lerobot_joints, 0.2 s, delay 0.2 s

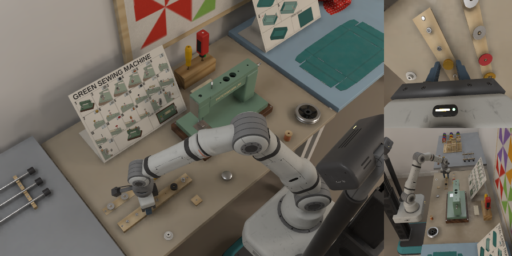R joints -49 32 96 0 52 -19, 425 419 809, 0 -1 -100, 93 -37 0, 39. Torso joints 342. Base. Camera -146 721 2079, 45 -41 -79, -67 -75 0
{"j1.pos": -49.0, "j2.pos": 31.9, "j3.pos": 96.3, "j4.pos": -0.3, "j5.pos": 52.4, "j6.pos": -18.9, "grip.pos": 36, "t1.pos": 341.9, "forward.pos": 0.0, "left.pos": 0.0, "turn_left.pos": 0.0}

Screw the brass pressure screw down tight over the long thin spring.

{"j1.pos": -49.0, "j2.pos": 31.7, "j3.pos": 96.7, "j4.pos": -0.3, "j5.pos": 51.8, "j6.pos": -18.9, "grip.pos": 0, "t1.pos": 341.9, "forward.pos": 0.0, "left.pos": 0.0, "turn_left.pos": 0.0}
